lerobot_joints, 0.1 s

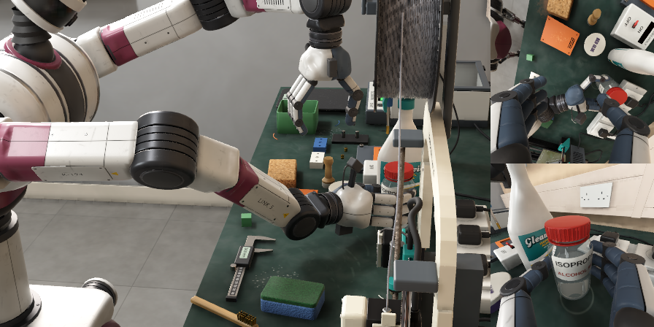R joints 125 1 41 69 -37 35 72, 866 99 825, 77 63 -14, 64 -77 1, 56, tips 0 -39 145, 23 35 146, 0 35 146, -23 35 146. L joints 141 16 79 61 -69 -97 -116, 730 109 977, 0 -1 -100, 94 34 0, 80, tips 0 49 145, 23 -48 147, 0 -48 147, -23 -48 146. Torso joints 62. Camera 834 -1241 1496, -17 90 -41, 98 17 -4
{"right_j1.pos": 125.0, "right_j2.pos": 1.5, "right_j3.pos": 41.1, "right_j4.pos": 68.6, "right_j5.pos": -36.5, "right_j6.pos": 35.0, "right_j7.pos": 71.9, "right_grip.pos": 44, "right_thumb_x.pos": 0.0, "right_thumb_y.pos": -38.7, "right_thumb_z.pos": 144.7, "right_index_x.pos": 23.0, "right_index_y.pos": 34.8, "right_index_z.pos": 146.3, "right_middle_x.pos": 0.0, "right_middle_y.pos": 35.1, "right_middle_z.pos": 146.4, "right_ring_x.pos": -23.0, "right_ring_y.pos": 35.3, "right_ring_z.pos": 146.4, "left_j1.pos": 141.2, "left_j2.pos": 16.2, "left_j3.pos": 79.3, "left_j4.pos": 61.1, "left_j5.pos": -68.7, "left_j6.pos": -96.8, "left_j7.pos": -116.1, "left_grip.pos": 63, "left_thumb_x.pos": 0.0, "left_thumb_y.pos": 49.4, "left_thumb_z.pos": 144.7, "left_index_x.pos": 23.0, "left_index_y.pos": -47.6, "left_index_z.pos": 146.6, "left_middle_x.pos": 0.0, "left_middle_y.pos": -47.8, "left_middle_z.pos": 146.6, "left_ring_x.pos": -23.0, "left_ring_y.pos": -47.6, "left_ring_z.pos": 146.2, "t1.pos": 62.3}

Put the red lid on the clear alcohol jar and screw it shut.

{"right_j1.pos": 125.0, "right_j2.pos": 1.5, "right_j3.pos": 41.1, "right_j4.pos": 68.7, "right_j5.pos": -36.5, "right_j6.pos": 35.1, "right_j7.pos": 71.8, "right_grip.pos": 33, "right_thumb_x.pos": 0.0, "right_thumb_y.pos": -30.2, "right_thumb_z.pos": 143.2, "right_index_x.pos": 23.0, "right_index_y.pos": 30.3, "right_index_z.pos": 145.8, "right_middle_x.pos": 0.0, "right_middle_y.pos": 30.6, "right_middle_z.pos": 145.9, "right_ring_x.pos": -23.0, "right_ring_y.pos": 30.8, "right_ring_z.pos": 145.9, "left_j1.pos": 141.2, "left_j2.pos": 16.2, "left_j3.pos": 79.3, "left_j4.pos": 61.1, "left_j5.pos": -68.7, "left_j6.pos": -96.8, "left_j7.pos": -116.1, "left_grip.pos": 64, "left_thumb_x.pos": 0.0, "left_thumb_y.pos": 49.8, "left_thumb_z.pos": 144.6, "left_index_x.pos": 23.0, "left_index_y.pos": -47.9, "left_index_z.pos": 146.5, "left_middle_x.pos": 0.0, "left_middle_y.pos": -48.1, "left_middle_z.pos": 146.5, "left_ring_x.pos": -23.0, "left_ring_y.pos": -47.9, "left_ring_z.pos": 146.0, "t1.pos": 62.4}
